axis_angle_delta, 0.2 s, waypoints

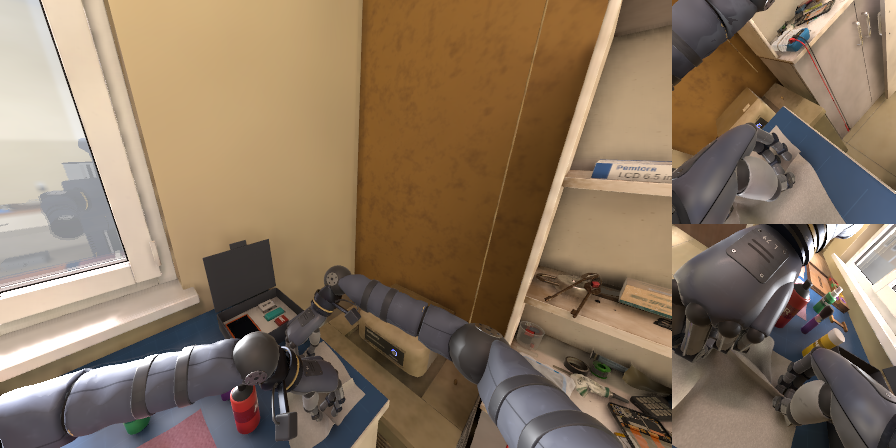R 572 -27 795, 1 0 -100, -29 96 0, 0, tips 15 39 124, 21 52 123, 4 50 121, -10 38 59, -19 32 62. L 445 -54 795, 0 -1 -100, -28 96 -1, 7, tips 15 -39 124, 22 -70 126, 4 -52 121, -10 -38 58, -21 -38 54. Base. Camera 140 -19 1306, 93 -19 -32, -20 -98 0

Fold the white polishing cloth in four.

right position: 0.1 -0.2 -0.4; rotation: -0.66 0.73 -0.19 0.2; thumb: -0.1 -0.1 0.0; index: -0.1 -0.4 -0.2; middle: 0.0 -0.2 -0.1; ring: 0.0 0.0 0.1; little: 0.1 0.2 -0.2
left position: 0.0 0.3 -0.5; rotation: 0.95 0.32 -0.03 0.9; gripper: 0.0; thumb: 0.0 -0.1 0.0; index: -0.1 1.0 -0.2; middle: 0.0 0.3 -0.1; ring: 0.0 0.0 0.0; little: 0.0 0.0 0.0
base: 0.0 0.0 0.0
